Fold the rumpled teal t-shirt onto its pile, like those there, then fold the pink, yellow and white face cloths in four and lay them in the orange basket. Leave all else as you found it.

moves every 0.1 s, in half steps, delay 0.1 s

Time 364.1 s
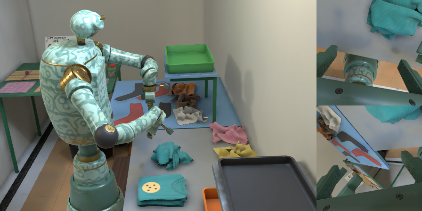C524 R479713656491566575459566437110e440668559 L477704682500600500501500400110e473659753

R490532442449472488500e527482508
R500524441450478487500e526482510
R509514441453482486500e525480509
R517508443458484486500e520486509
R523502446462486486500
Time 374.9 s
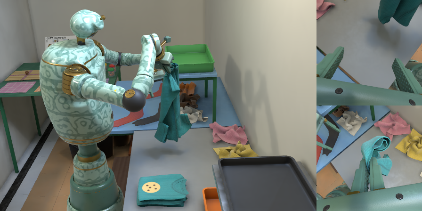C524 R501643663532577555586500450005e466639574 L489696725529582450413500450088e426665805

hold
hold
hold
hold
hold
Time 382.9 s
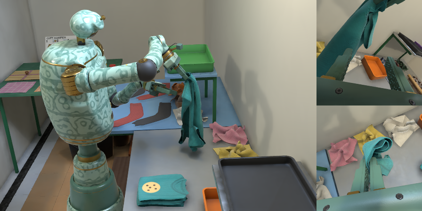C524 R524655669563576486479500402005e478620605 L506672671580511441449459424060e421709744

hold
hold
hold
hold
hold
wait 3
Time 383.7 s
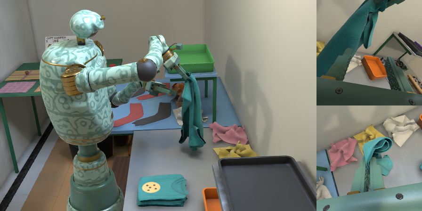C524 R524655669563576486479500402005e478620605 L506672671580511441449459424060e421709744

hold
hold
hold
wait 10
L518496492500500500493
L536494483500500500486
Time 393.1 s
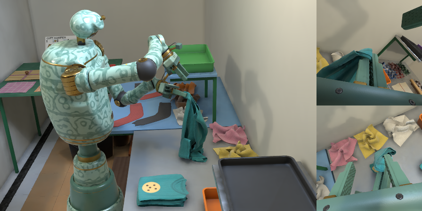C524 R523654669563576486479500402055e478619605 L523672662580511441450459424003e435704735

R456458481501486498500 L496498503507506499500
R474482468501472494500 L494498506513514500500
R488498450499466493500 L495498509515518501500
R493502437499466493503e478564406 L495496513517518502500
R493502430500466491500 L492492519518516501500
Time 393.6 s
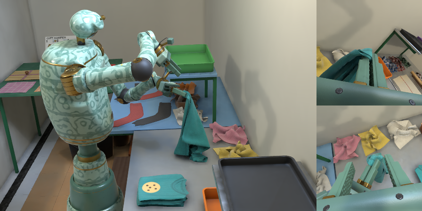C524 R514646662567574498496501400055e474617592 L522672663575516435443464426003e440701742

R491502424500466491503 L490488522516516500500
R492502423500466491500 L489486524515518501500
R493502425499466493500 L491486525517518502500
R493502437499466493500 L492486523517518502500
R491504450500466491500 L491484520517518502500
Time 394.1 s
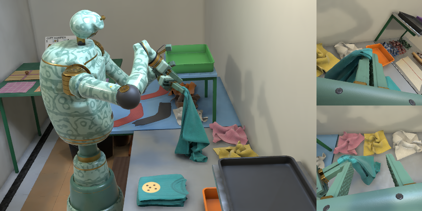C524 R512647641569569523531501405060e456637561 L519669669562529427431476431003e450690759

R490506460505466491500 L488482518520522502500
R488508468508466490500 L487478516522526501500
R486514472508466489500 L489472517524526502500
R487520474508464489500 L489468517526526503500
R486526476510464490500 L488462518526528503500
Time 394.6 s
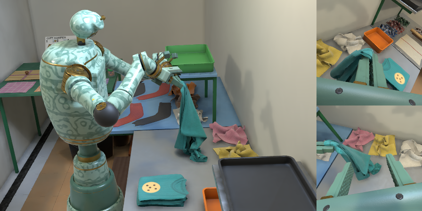C524 R510649632564562545557502418060e441643550 L516664673548543423420486442003e458678767

R485532478510466490500 L486456517526528503500
R484536480508466489500 L486450517526528503500
R485540482508466489500 L486446517526526503500
R485544485509466491500 L486442517526526503500
R483548489509464491500 L484440516526528503500
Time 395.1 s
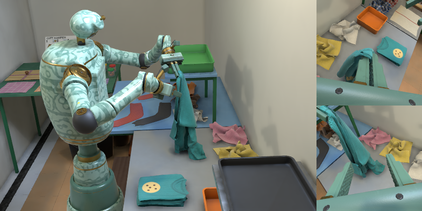C524 R505659627550552569580503440060e424645543 L513653677528562427408496462003e468657770

R483550493508464489500 L484436516524528502500
R483548498508468489500 L484438516523524504500
R487530500506480494500 L490460510515516501500
L495484504
R499500502 L499498502
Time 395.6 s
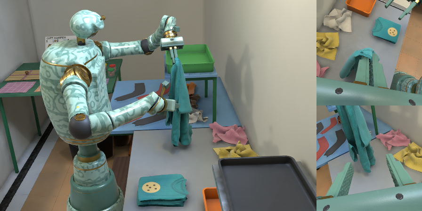C524 R501670625532542585594500465060e420650543 L510638681511576436402500483003e474637767

hold
hold
hold
hold
hold
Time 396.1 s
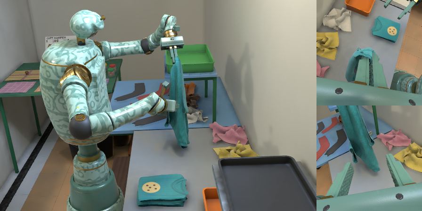C524 R501670625531542585594500465060e421651543 L510638681511577437401500483003e474637767

hold
hold
hold
hold
hold
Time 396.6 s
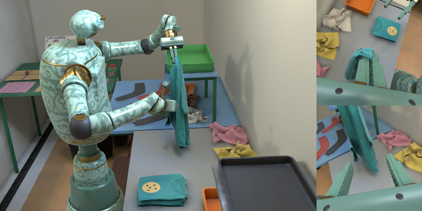C524 R501670625531542585594500465060e421651543 L510638681511577437401500483003e474637767

hold
hold
hold
hold
hold
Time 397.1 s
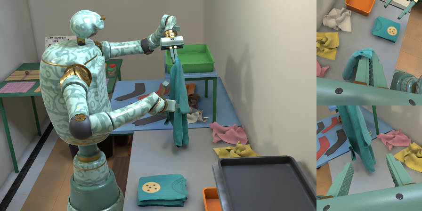C524 R501670625531542585594500465060e421651543 L510638682511577437401500483003e474637767

hold
hold
hold
hold
hold
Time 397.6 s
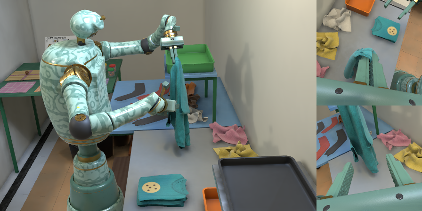C524 R501670625531542585594500465060e421651543 L510638682511577437401500483003e474637767

hold
hold
hold
hold
hold
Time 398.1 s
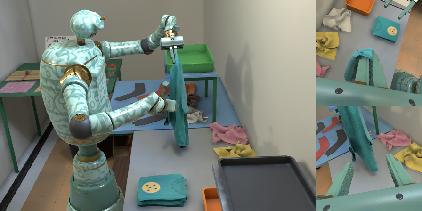C524 R501670625531542585594500465060e421651543 L510638682511577437401500483003e474637767

hold
hold
hold
hold
hold
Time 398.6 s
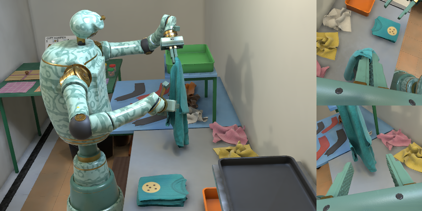C524 R501670625531542585594500465060e421651543 L510638682511577437401500483003e474637767

hold
hold
hold
hold
hold
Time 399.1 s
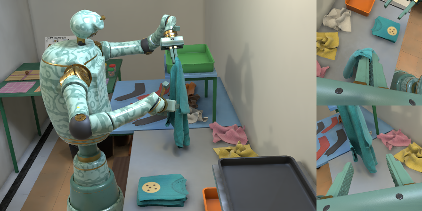C524 R501670625531542585594500465060e421651543 L510638682511577437401500483003e474637767

hold
hold
hold
hold
hold
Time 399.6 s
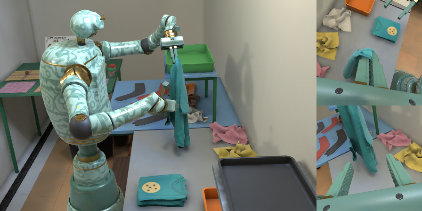C524 R501670625531542585594500465060e421651543 L510638682511577437401500483003e474637767

hold
hold
hold
hold
hold
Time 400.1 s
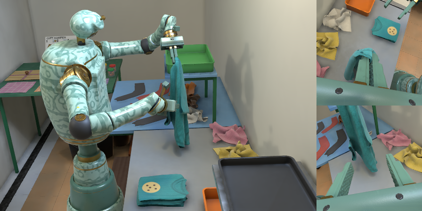C524 R501670625531542585594500465060e421651543 L510638682511577437401500483003e474637767

hold
hold
hold
hold
hold
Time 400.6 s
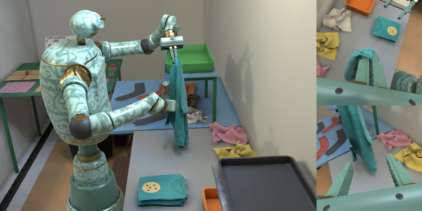C524 R501670625531542585594500465060e421651543 L510638682511577437401500483003e474637767

hold
hold
hold
hold
hold
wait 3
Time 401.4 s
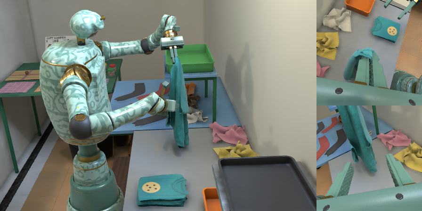C524 R501670625531542585594500465060e421651543 L510638682511577437401500483003e474637767

hold
hold
hold
hold
hold
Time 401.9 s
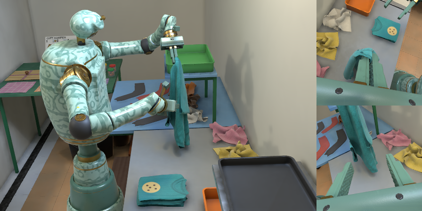C524 R501670625531542585594500465060e421651543 L510638682511577437401500483003e474637767

hold
hold
hold
hold
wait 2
R507526533499500493497
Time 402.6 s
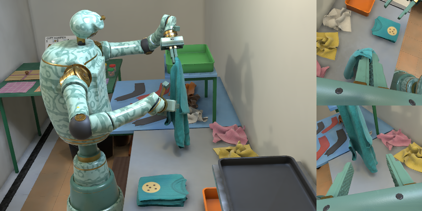C524 R501670625531542585594500465060e421651543 L510638682511577437401500483003e474637767

R515552569500500487500
R518560583501500482500
R519554579501500482496
R517548573500500484500
R517544569500502484497
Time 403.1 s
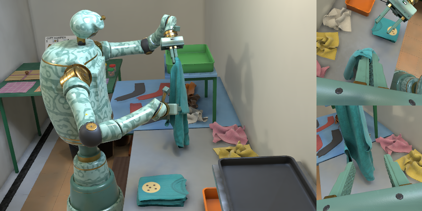C524 R505682641535538585594490466053e428663550 L510638682511577437401500483003e474637767

R519538565500502484500
R520534563500500484500
R520530559
R520526554
R521522550
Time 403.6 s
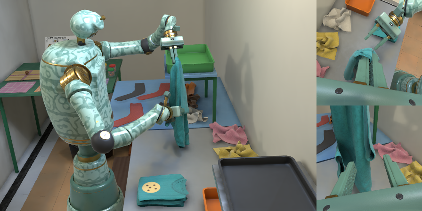C524 R511692659540533586591478466050e437678564 L510638682511577437401500483003e474637767

R520518547500502500497
R522516544
R521510537
R513506523
hold
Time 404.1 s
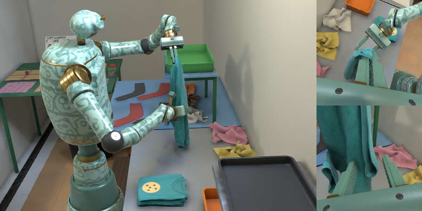C524 R516697671540533585591478466047e443682573 L510638682511577437401500483003e474637767

hold
hold
hold
hold
hold
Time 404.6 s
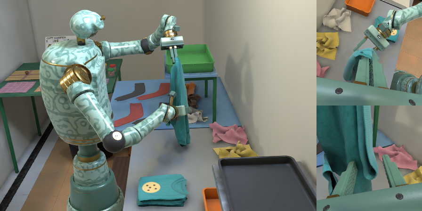C524 R516697671540533585591478466047e443682573 L510638682511577437401500483003e474637767

hold
hold
hold
hold
hold
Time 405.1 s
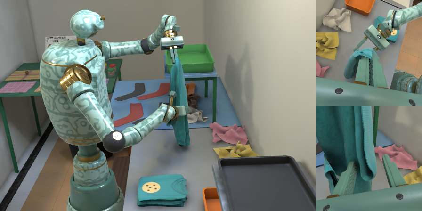C524 R516697671540533585591478466047e443682573 L510638682511577437401500483003e474637767

hold
hold
hold
hold
hold
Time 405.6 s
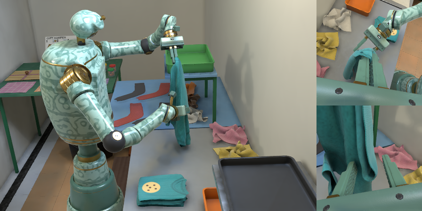C524 R516697671540533585591478466047e443682573 L510638682511577437401500483003e474637767

hold
hold
hold
hold
hold
hold
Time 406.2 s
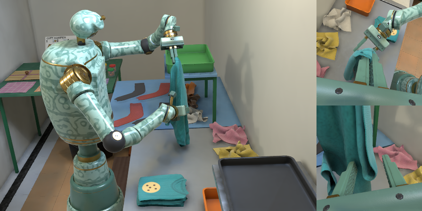C524 R516697671540533585591478466047e443682573 L510638682511577437401500483003e474637767

hold
hold
hold
hold
hold
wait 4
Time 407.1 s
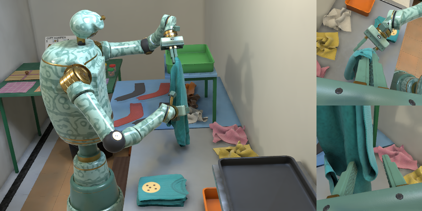C524 R516697671540533585591478466047e443682573 L510638682511577437401500483003e474637767

hold
hold
hold
hold
hold
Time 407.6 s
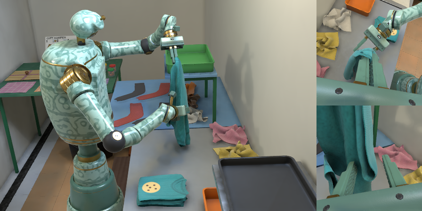C524 R516697671540533585591478466047e443682573 L510638682511577437401500483003e474637767

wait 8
R500498500500500500484
hold
hold
hold
R497500501500500500490
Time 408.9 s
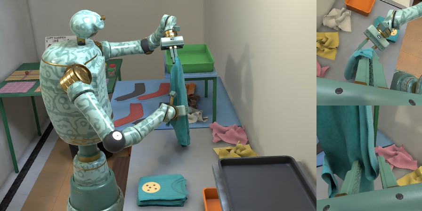C524 R517697671540533585591478466031e444682573 L510638682511577437401500483003e474637767

R497500501500500500490
R498500499500500500494
R500498500
R500498500
hold
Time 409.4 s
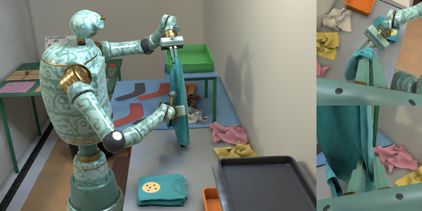C524 R517697671540533585591478466015e443682573 L510638682511577437401500483003e474637767

R498500499500500500493
R498500499500500500493
R500498500500500500495
hold
hold
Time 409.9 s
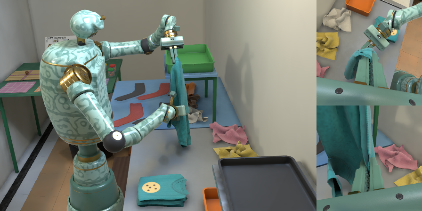C524 R517697671540533585591478466004e444682573 L510638682511577437401500483003e474637767

R497500501
hold
hold
hold
hold
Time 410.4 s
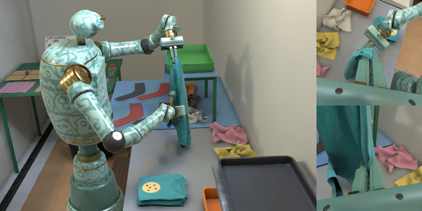C524 R516697671540533585591478466004e443682573 L510638682511577437401500483003e474637767

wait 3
R484488505500502512500 L508500507508510493500
R469476511501504523500 L516502513516518484500
R463470514501506528500 L518502517520522479500
R463470518503504529500 L517502519520522479500
R462470520503504529500 L517502519520522479500
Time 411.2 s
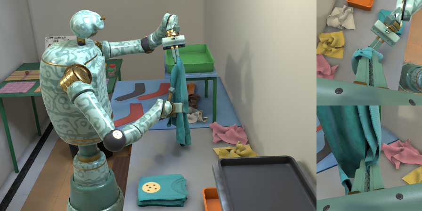C524 R510692673538539584592493462004e445679571 L513639684512582444401512497003e475633764

R463470521502504530500 L518502517520522479500
R464470519502506530500 L519502519520522479500
R463470521503506529500 L517502519520522479500
R464470524503504529500 L516502520518522480500
R466470525502504530500e524488515 L516502520518522480500
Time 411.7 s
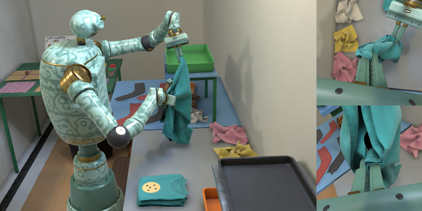C524 R502685678532547583589515457004e449677572 L518639689517588456406528519003e475631762

R466470525502504530500e525488516 L516502520520522479500
R466470525500506530500 L515502519520522479500
R466468525502506530500 L515500519520522479500
R468468526503504529500 L514500521520522479500
R470468527503504529500 L514500521520522479500
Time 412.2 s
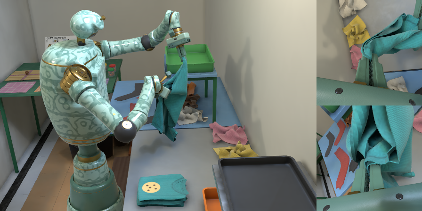C524 R493677684522554581579539453004e456672576 L522640694526591467419539543003e476630761

R471468528503506529500 L514502521519522481500e501512498
R471470528499508527500 L511502522519522485500
R473470529497510526500 L509504521520524488500
R474468531498512524500 L508502523519524490500
R474468531496512523500 L508504523519524490500
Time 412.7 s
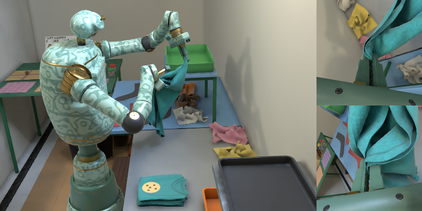C524 R486669691514558580564557448004e464666582 L526641700534591478437540567003e476632761

R473468533496512523500 L508504523521524491500
R475470534496512523500 L508506523521524491500
R476470535498514524500 L508506523519524490500
R475468537498514524500 L507506524519524490500
R475468537496512523500 L507506524521524491500
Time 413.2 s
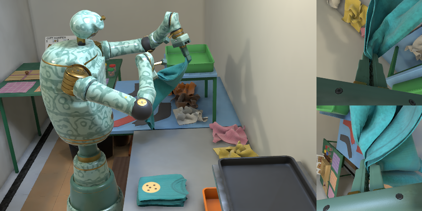C524 R480661700511564576543566439004e472656592 L529642706538591486457531585003e475633762

R476468539496512523500 L507506524521524491500
R478468540496512523500e519464549 L507508524521524491500e495506513
R478468540498512524500 L507508524521524491500
R479468543498514524500 L506508526519524490500
R479468543496514523500 L504508525519524490500
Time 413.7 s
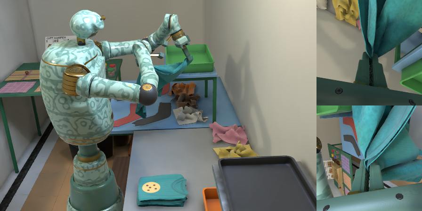C524 R474653711505568573521571433004e478645605 L531644713544590495480515597003e475636764

R479468543496512523500 L504508525521524491500e493512517
R481470542497510521500 L504508525518522492500e491506520
R488480526500508513500 L503504515512514495500e494500515
R493492508
hold
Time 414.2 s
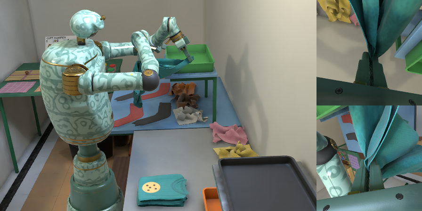C524 R470646721500571570500570429004e480635616 L532646719550587500500500600003e473639769

L499498497
hold
R499500502
hold
R499498502 L497498501
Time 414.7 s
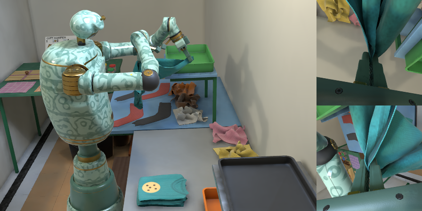C524 R469646721500571571500571429004e480635616 L532646719550587500500500600003e473638769

hold
hold
hold
hold
hold
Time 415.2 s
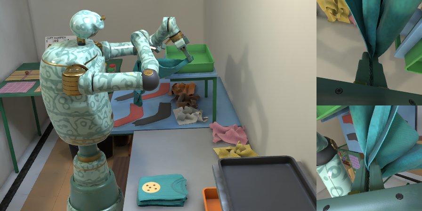C524 R469646721500571571500571429004e480635617 L532646719550587500500500600003e473638769

hold
hold
hold
hold
hold
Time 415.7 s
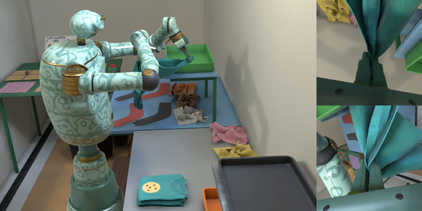C524 R469646721500571571500571429004e480635617 L532646719550587500500500600003e473638769

hold
hold
hold
hold
hold
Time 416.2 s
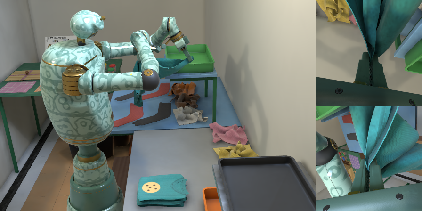C524 R469646721500571571500571429004e480635617 L532646719550587500500500600003e473638769

hold
hold
hold
hold
hold
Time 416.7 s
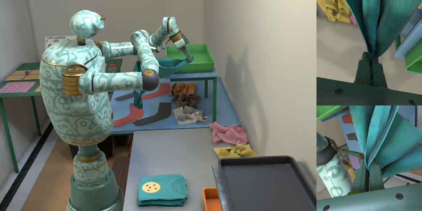C524 R469646721500571571500571429004e480635617 L532646719550587500500500600003e473638769

hold
hold
hold
hold
hold
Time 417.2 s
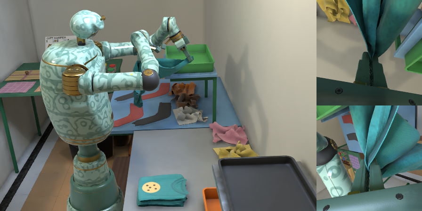C524 R469646721500571571500571429004e480635617 L532646719550587500500500600003e473638769

hold
hold
hold
hold
hold
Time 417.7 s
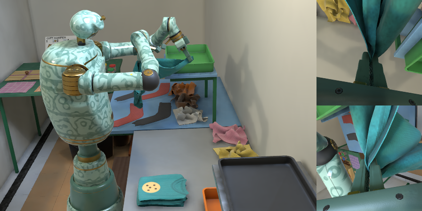C524 R469646721500571571500571429004e480635617 L532646719550587500500500600003e473638769

hold
hold
R506512481500494491500 L497496489492490502500
R514524462503490481500 L496492477483480507500
R520530451504488477500 L493488471479476509500
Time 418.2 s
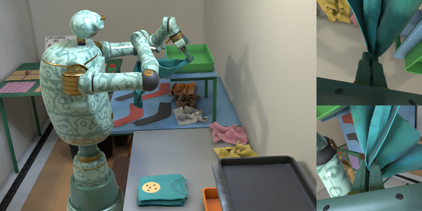C524 R470648719501570571505571430004e480638612 L532646718548587499495504600003e473637768

R519530453504488477500 L493488471481476510500
R519530458504488477500 L491490475481476510500
R519530460504488477500e484546455 L490490476479476509500
R520530459501488478500e482544458 L490490476480476507500
R520530459501488478500 L491490475479476509500
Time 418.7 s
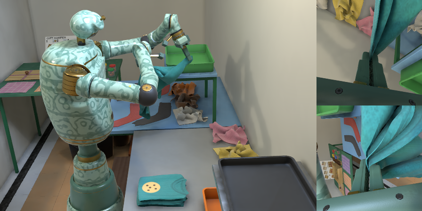C524 R476656707507566575528570435004e476650599 L530643711541591492472521594003e474631765

R521530461504488477500 L491490475479476509500
R522530464504486477500 L490492476479476509500
R522528464504486477500 L490492476479476509500
R523528467504488477500 L489492478481476510500
R523528467504488475500 L487492477481476510500
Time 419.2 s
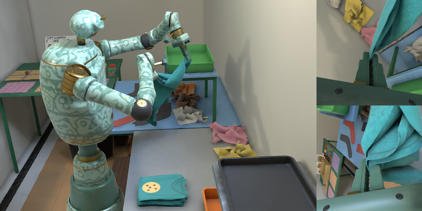C524 R481663698511563577548565441004e470659590 L528642705537592484452533581003e474629764

R523528467504488475500 L487494477480476507500
R523530470504488477500 L489494478480476507500
R526530473502488476500 L489496478479476509500
R529530472501490473500 L487496477481476515500
R530532471500492470500 L485496478481478519500
